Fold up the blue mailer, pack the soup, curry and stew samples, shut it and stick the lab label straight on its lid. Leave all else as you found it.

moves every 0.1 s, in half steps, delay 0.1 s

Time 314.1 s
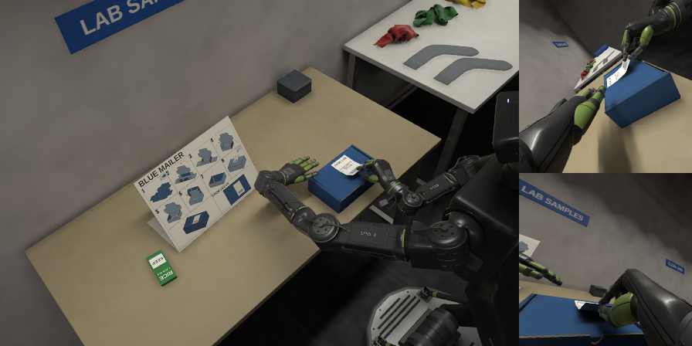C549 R577807516438552559493422562000t514538623i517549625m506545563r489543556l478542551e674808511 L522817510521595523437531429028t555396575i526357597m504350606r482355597l461382591e537767424

L567500516504508499500e497512486
L588504520503508497500e499514484
L596506520503508495500
L587512514
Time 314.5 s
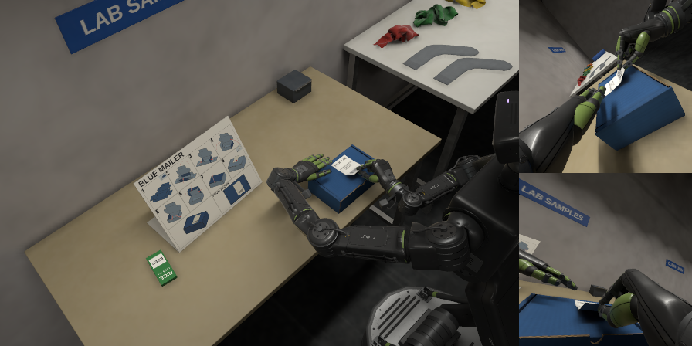C549 R577807516438552559493422562000t514538623i517549625m506545563r489543556l478542551e674808511 L539818514524594524433534434028t555396575i526357597m504350606r482355597l460379588e537771421

L569522506
L539532502
L514536499
L504530499
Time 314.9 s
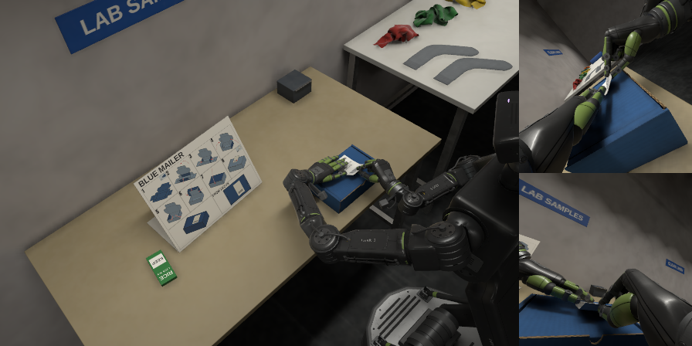C549 R577807516438552559493422562000t514538623i517549625m506545563r489543556l478542551e674808511 L549825515525594524433534434029t555396575i526357597m504349605r482355597l460379588e538775419

L502526498m500497496
L502526500
L504530499
L503530497i500502502m499504504
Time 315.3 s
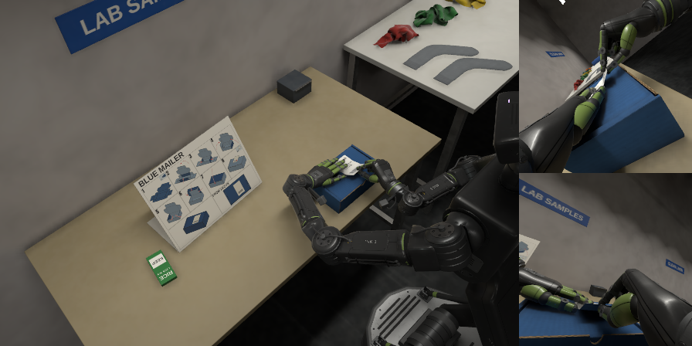C549 R577807516438552559493422562000t514538623i517549625m506545563r489543556l478542551e674808511 L548828515527592527434538435033t555396575i527354593m505344599r482353594l460379588e540778420

L503532497i500502503m499504504l500498497
Lt501500500i500504506m498505505
Lt501500500i500505507m498506505l500498497
L503526497t499500500i500506508r500504505l500498496
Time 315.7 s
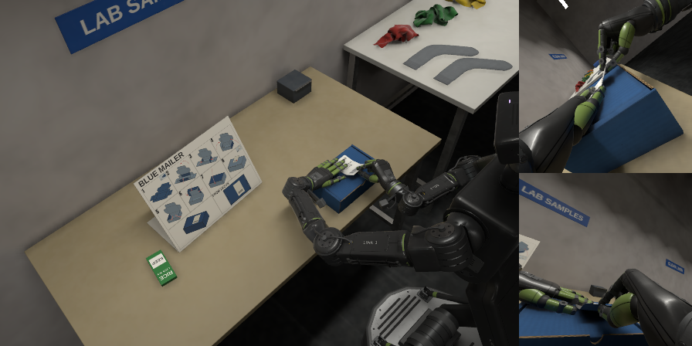C549 R577807516438552559493422562000t514538623i517549625m506545563r489543556l478542551e674808511 L548829515528592529434540436033t555396574i527353592m505343597r482352593l460379588e541779420

Lt500500501i500507508m498506504l500498496
Rt502507498i501494498 Li500508509m498507507r500505506l500498496
Rt501502499i500498499 Lr500505507l500498496
Rt500499500i500501500 Li500508510m498507508r500506507l500498495
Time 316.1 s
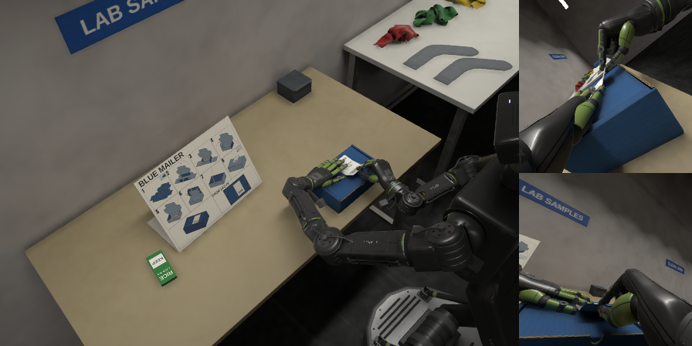C549 R576807516438552559493422562000t514538624i517548625m506545563r489543556l478542551e674808511 L548829516528592528434540436033t556396574i527353592m505344596r482351593l460378587e541779421

Rt500497500i499503501 Li501508509m498507509r500507509
Rt500496500i499507501 Li500509510l500499498
Rt502491500i498518501m500499505r500498503l501498502 Li500509510m498508510r501508510l500501502
R502498500t502491500i498513500m500500506r500499503l500499503 Li500509511r501510511
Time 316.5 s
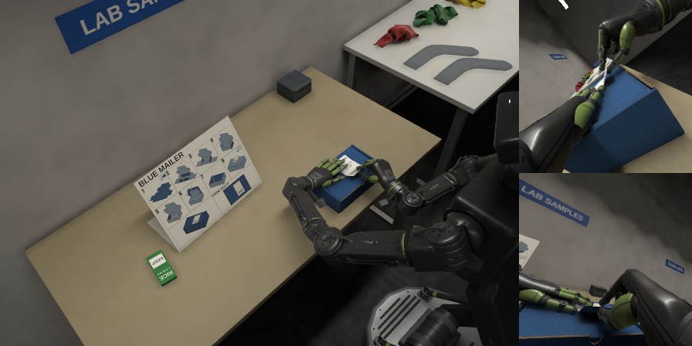C549 R577807516438552559493422562000t513533624i517551625m506545563r489543556l478542551e674808511 L549829516529591529434541436032t556396574i527354593m505344597r482352594l460376583e541779421

Rt503492500i499508499m500500506r500498506l501498505 Li500510511m498509510l500501501
Rt504494500m500500502r500499503l500499503 Li500511512m498509510r501510510
Rt505496500m500500502r500500502l501498503 Li500511511m498509510r501510510
Rt506498500m500500502r500500502l501499503 Li500511511
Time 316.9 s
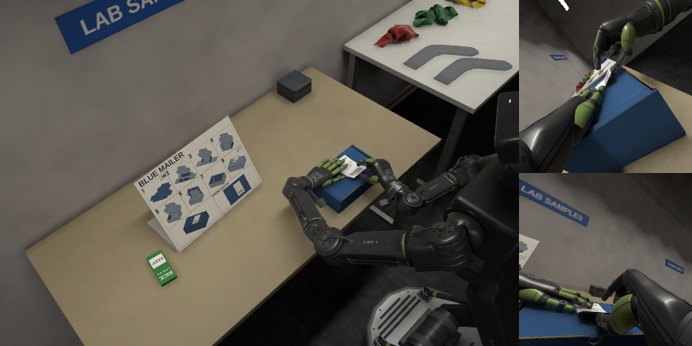C549 R577807517438552559493421562014t512524624i515562625m507544569r490541562l478540556e674808511 L549828516529591529434541437031t556396575i527355595m505345599r482354595l460377585e541780421

Rt506499501 Lm498509510r501509510
Rt506500501m500500502r500500502 Li500511511m498507508r501509510
Rr500500502l500500501 Lm498507508
Rt505500501m500500502 Lm498508510r502510510
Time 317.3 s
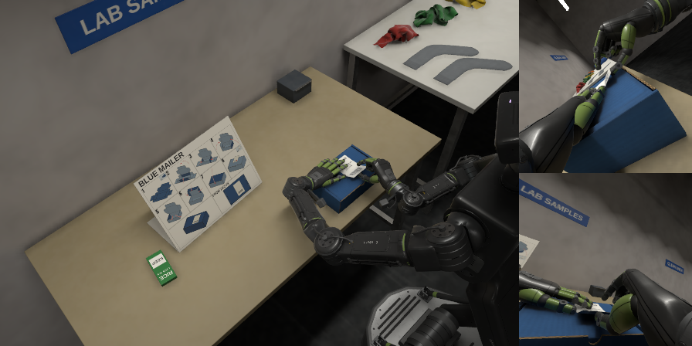C549 R577807516438551559493421561013t515525624i515562625m507544572r490541564l479539559e674808511 L549828516529591530435541437031t556396575i527356596m505345600r482354596l460377585e541780420

Li499512512
Rt504500501r500499501 Lm498510510
Rm500499501 Lm498510511r502510510
Lm498510510r502510510
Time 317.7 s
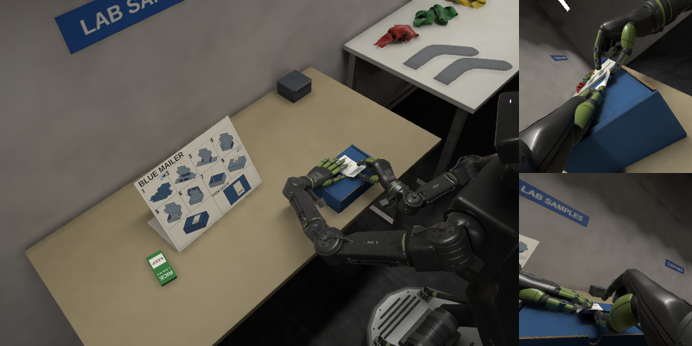C549 R577807516438551559493421562011t516527625i515562625m507544574r490540566l478538559e674808511 L549828516529591530435542437030t556396575i527356596m504346601r482355597l460377585e541780420

Lm498508509
Rt502499500 Lm498508508
Rt500500499
Rt497504499 Lm498507508
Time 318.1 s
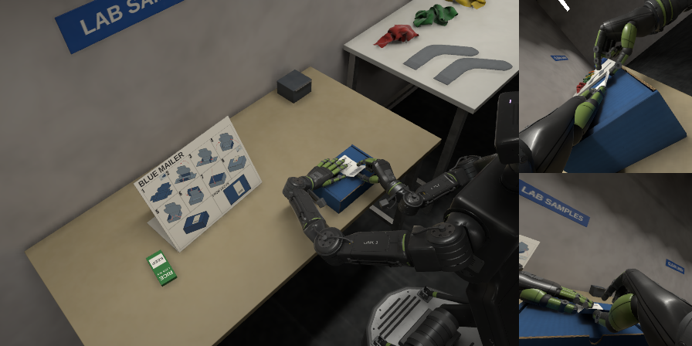C549 R577807516438552559493422562012t519526625i515562625m507543574r490540566l478538559e674808511 L549828516529591530435542437030t556396575i527356596m504346601r482355597l460377585e541780420

Rt497505500 Lm498509509
Rt498504500
Li499512512m498508508
Lm499510509
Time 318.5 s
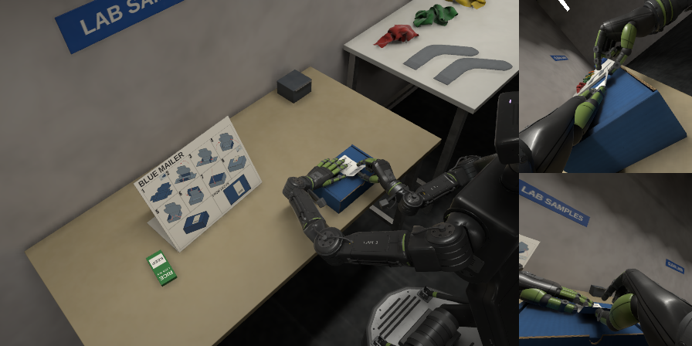C549 R577807516438552559493422562007t515531624i515562625m507543574r490540566l478538559e674808511 L549828516529591530435541437030t556396575i527356596m504346601r482355597l460377585e541780421

R500500502 Lm499510510r503510510
R498500502
Lm499511510
Lm499510510
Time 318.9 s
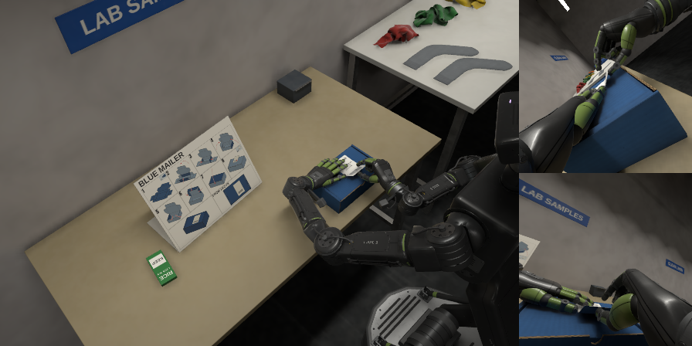C549 R576807516438552559493422562007t515531624i515562625m507543574r490540566l478538559e674808511 L549828516529591530435542437030t556396575i527356597m504346601r482355597l460377585e541780421

Lm499511511
Lm499511511r503510510
R502500500
R505500497
R507500494 Lm499511511
